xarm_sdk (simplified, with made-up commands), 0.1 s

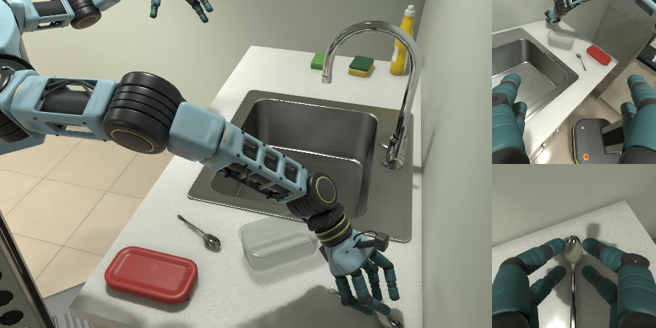R 534 -692 959, 27 -64 -72, -92 -39 0, 18, tips 19 -17 131, 19 17 131, -19 17 131, -19 -18 131. L 497 54 1236, -18 -87 -46, -97 8 24, 112, tips 19 66 131, 19 -66 131, -19 -66 131, -19 66 131. Camera 118 -992 1626, 37 69 -62, 88 -47 -1
right.set_servo_cartesian([533.7, -692.0, 958.9, 179.9, -44.2, -66.9])
right.set_gripper_position(137)
right.move_thumb(18.6, -17.2, 130.9)
right.move_index(18.6, 16.9, 131.4)
right.move_middle(-18.6, 16.9, 131.4)
right.move_ring(-18.6, -17.6, 131.4)
left.set_servo_cartesian([496.9, 53.7, 1236.2, 152.4, -58.7, -70.6])
left.set_gripper_position(850)
left.move_thumb(18.6, 66.1, 131.0)
left.move_index(18.6, -66.2, 131.0)
left.move_middle(-18.6, -66.2, 131.0)
left.move_ring(-18.6, 66.2, 131.0)

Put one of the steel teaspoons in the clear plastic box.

right.set_servo_cartesian([533.8, -691.5, 956.4, 179.8, -44.2, -66.8])
right.move_thumb(18.6, -16.6, 131.3)
right.move_index(18.6, 16.8, 131.4)
right.move_middle(-18.6, 16.8, 131.4)
right.move_ring(-18.6, -17.5, 131.4)
left.set_servo_cartesian([497.1, 53.8, 1236.2, 152.5, -58.7, -70.6])
